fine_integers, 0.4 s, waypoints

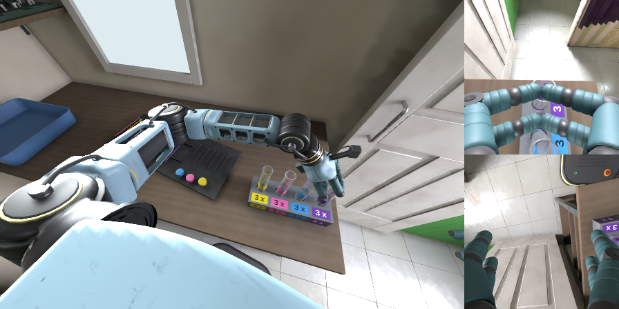R 327 -385 250, 0 0 -100, 0 100 0, 112, tips 19 -66 131, 19 66 131, -19 66 131, -19 -66 131. L 412 -144 166, 9 -72 -69, -98 -18 6, 0, tips 19 6 109, 19 -8 110, -19 -7 109, -19 6 109. Base. Head 26 53. Camera 119 31 563, 53 26 -80, 44 -90 0
32719,-38549,25049,1,-31390,-28,11170,1859,-6584,13116,1857,6569,13122,-1857,6569,13122,-1857,-6568,13122,41174,-14351,16573,19184,-15611,7665,0,1857,632,10891,1857,-778,11014,-1857,-743,10863,-1857,601,10869,0,0,0,4543,9328

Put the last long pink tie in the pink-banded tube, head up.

32728,-38558,25045,1,-31401,-14,11170,1859,-6583,13117,1857,6567,13123,-1857,6567,13123,-1857,-6567,13123,41655,-8970,19750,20426,-14655,6540,1261,1857,1386,10902,1857,-1536,10974,-1857,-1443,10863,-1857,1401,10869,2,-18,-1,4536,9327
